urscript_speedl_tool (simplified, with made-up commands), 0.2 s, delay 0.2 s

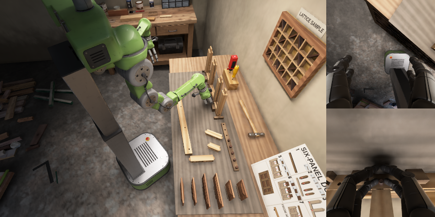R 275 951 796, 43 90 0, -1 0 100, 3, tips 19 -11 145, 18 8 145, -18 15 146, -18 -13 146. L -163 758 1131, 0 100 0, 58 0 -81, 126, tips 18 74 147, 18 -74 147, -18 -74 147, -18 74 147. Base. Camera 989, -6 78 62, 100 8 0

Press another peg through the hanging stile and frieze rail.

right: speedl(in_tool([0.001, 0.001, -0.004, 0.00, 0.00, 0.00]), a=5)
right: rq_move(214)
right: set_thumb([0.000, 0.000, 0.000])
right: set_index([0.000, 0.000, 0.000])
right: set_middle([0.000, 0.000, 0.000])
right: set_ring([0.000, -0.017, 0.007])
left: speedl(in_tool([0.000, 0.000, 0.000, 0.00, 0.00, 0.00]), a=5)
left: rq_move(0)
left: set_thumb([0.000, 0.000, 0.000])
left: set_index([0.000, 0.000, 0.000])
left: set_middle([0.000, 0.000, 0.000])
left: set_ring([0.000, 0.000, 0.000])
set_base([0.000, 0.000, 0.00])
